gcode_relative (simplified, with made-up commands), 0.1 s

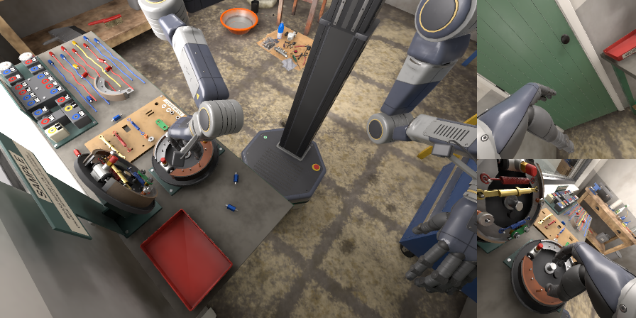R 518 -155 100, 0 0 -100, 4 -100 0, 45, tips 15 17 124, 23 77 126, 6 77 125, -10 40 66, -22 39 59. L 442 405 164, 29 0 -96, -96 0 -29, 96, tips 15 12 123, 21 -106 124, 4 -106 125, -13 -107 122, -28 -104 102. Base. Camera 700 138 640, -40 -27 -88, -59 81 2

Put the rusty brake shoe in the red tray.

T1 G91 G1 X0.1 Y4.6 Z-1.2 A0.0 B0.1 C-3.1 S45.3
